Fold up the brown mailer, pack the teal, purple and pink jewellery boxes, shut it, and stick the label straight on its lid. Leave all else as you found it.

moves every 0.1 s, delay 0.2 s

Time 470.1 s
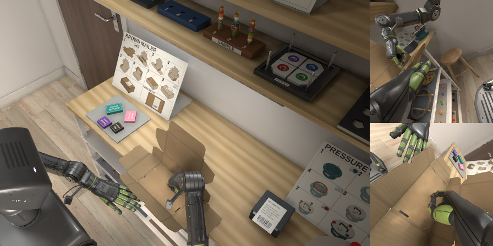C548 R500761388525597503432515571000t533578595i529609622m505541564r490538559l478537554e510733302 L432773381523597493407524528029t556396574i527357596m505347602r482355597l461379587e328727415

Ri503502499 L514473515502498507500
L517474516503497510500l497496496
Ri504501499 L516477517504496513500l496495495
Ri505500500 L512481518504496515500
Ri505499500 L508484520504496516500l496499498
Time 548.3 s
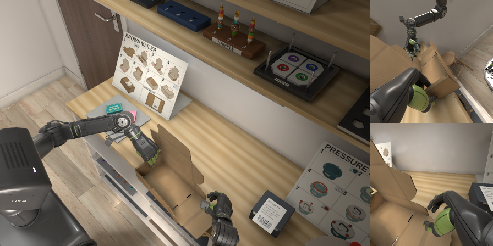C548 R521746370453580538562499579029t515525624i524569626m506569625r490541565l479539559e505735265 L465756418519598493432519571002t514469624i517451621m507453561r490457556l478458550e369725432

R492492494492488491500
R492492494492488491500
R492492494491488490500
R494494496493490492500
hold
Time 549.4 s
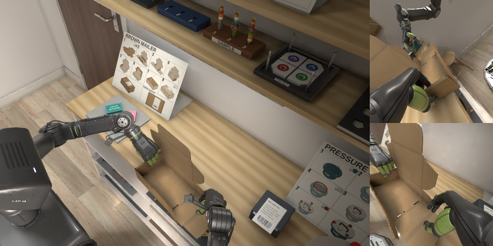C548 R516742365464592513541503591030t518525625i524571626m506570626r490540566l478539560e513727268 L465756418519598493432519571002t514469624i517451621m507453561r490457556l478458550e369725432

Rt535558461i502558474m498569482r493579546l487543544
Rt501559455i500537476m498554475r493598515l479573526
Rt489538470m498524484r496576483l484570498
Rt491515488i500504496m499510491r500524488l494538487
Rt495500502i501497504m500495504r501503497l500515489
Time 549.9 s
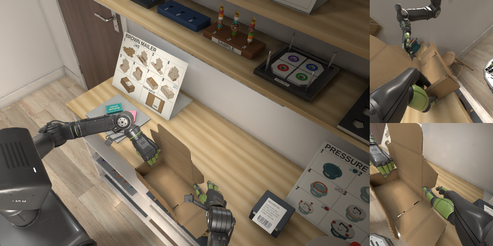C548 R516742365464592513541503591028t560602575i526641599m505648607r482638604l460612595e513727268 L465756418519598493432519571002t514469624i517451621m507453561r490457556l478458550e369725432

Rt496491511i502490510m500454521r502472516l501497502
Rt488485516i502477517m501404502r505423507l507458514
Rt480481515i502480514m501403455r506404467l516423493
Rt479486509i501486509m500441441r505433441l516430461
Rt485494502i500492504r502478449l516465454
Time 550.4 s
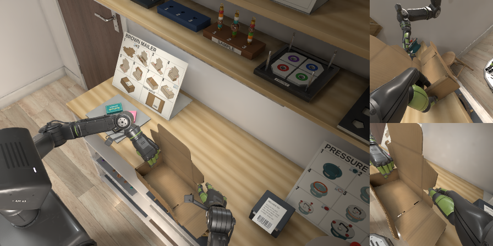C548 R516742365464592513541503591000t542585593i529620617m505543591r489544596l466552597e513727268 L465756418519598493432519571002t514469624i517451621m507453561r490457556l478458550e369725432

Rt495498499i500491504l506495473
Rt499497501m500501494l501500493
R499500501499499499500r500500498l500500498
R490498500496496494500t500497501l500500498
R481496498494493490500
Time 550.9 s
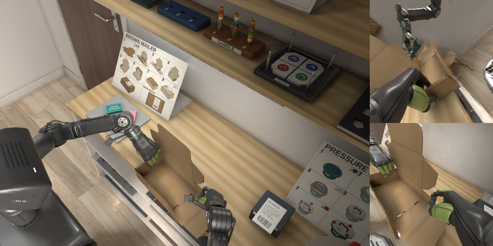C548 R515742365466593511540504592000t533579594i529610621m505540564r490537560l478536558e513727268 L465757418519598493432519571002t514469624i517451621m507453561r490457556l478458550e369725432

R477496498493491488500t499499500l500500498
R477496498493491487500
R477495498493491487500l500501499
R476495500493492488500
R474498511493495492500l500501499
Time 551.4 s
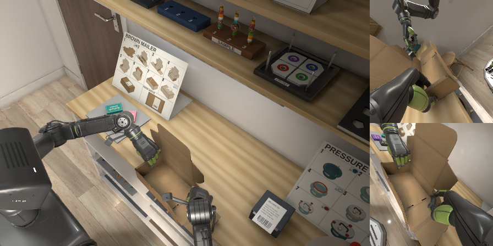C548 R505740363486599497527507596000t532578594i529610621m505540564r490537559l478537555e516725274 L465757418519598493432519571002t515469624i517451621m507454561r490457556l478458550e369725432

R471501523494498495500
R470502532495500497500
R470504535495501499500
R475512533495501500500
R483522528495502500500
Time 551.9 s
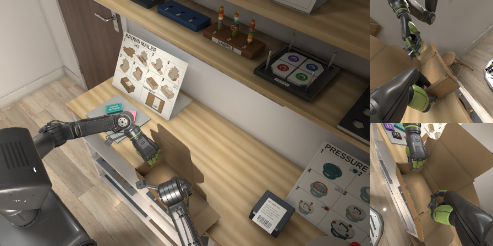C548 R487741376495599485525516596000t532578594i529610621m505540564r490537559l478537555e515727300 L465757418519598493432519571002t515469624i517451621m507454561r490457556l478458550e369725432

R494532521496503501500
R501539515496502502500
R503534508497501501500
R502525504499501500500
R501519501
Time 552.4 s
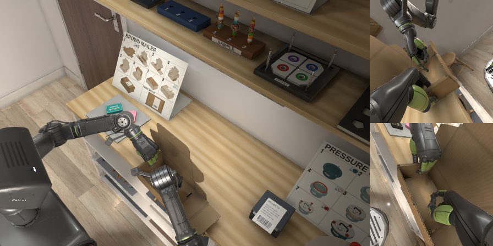C548 R485758385493597477528524593000t532578594i529610621m505540564r490537559l478537555e509733308 L465757418519598492432519571002t515469624i517451621m507454561r490457556l478458550e369725432

R501518500
R501512500i500501500
hold
R501510499i500503499
Ri500504499
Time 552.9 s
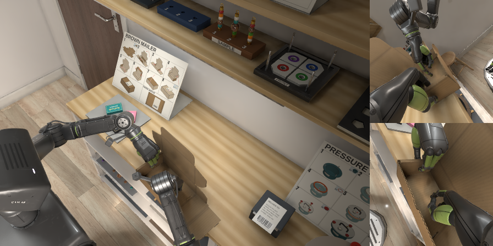C548 R485761385494598481528520594000t532578594i528607622m505540564r490537559l478537555e508735306 L465756418519598493432518571003t514469624i517451622m507453562r490457556l478458550e370725432

L498517500e497503498
Ri501505498 L498512500499500502500
Ri501505498 L499507499500499503500t504468487i503516491
Ri501506498 L500501499500499503500t503475491i502510495
L500497498500499503500t502483495i501506497
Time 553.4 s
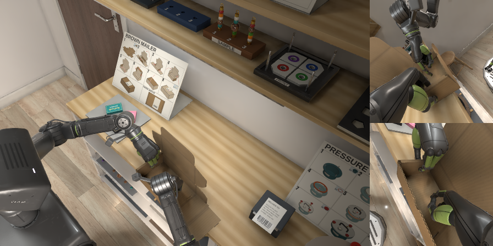C548 R485761385494598482528519594000t532578594i528607622m505540564r490537559l478537555e508735305 L465756418517598495431515571002t514469624i517450622m507453562r490457556l478458550e370724433

Ri501508497 L501495498500499502500t501495499i500503499m500500501
Ri501508497 L501493498501500502500t501502500i500501500m500499500
L501492499502500502500t501503500i500499500
Ri502510496 L500492500503500502500t500500499i500501499
Ri502510496 L498486500502500502500t500501499i500499499
